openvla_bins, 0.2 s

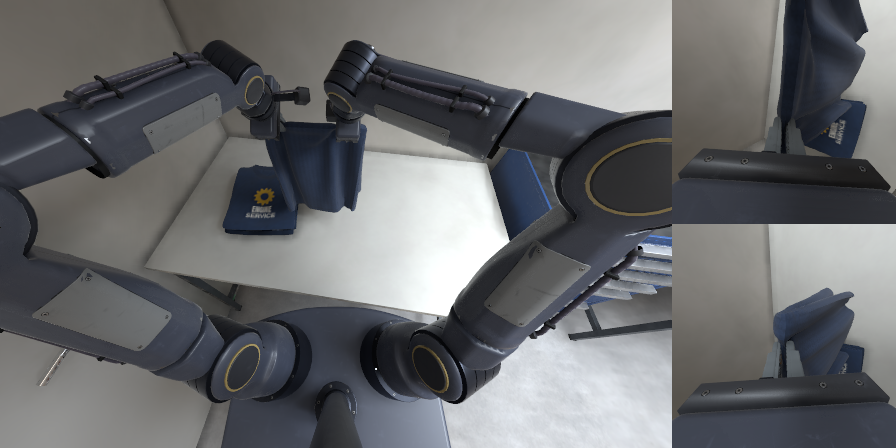R 25 -239 549, 0 -13 99, -4 99 13, 7. L -137 -246 553, 7 -12 99, -5 99 13, 6. Base. Head 0 57. Camera 1588, 0 -54 -84

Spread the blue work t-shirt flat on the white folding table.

128 128 128 128 128 128 10 129 128 128 128 128 128 10 138 174 137 128 128
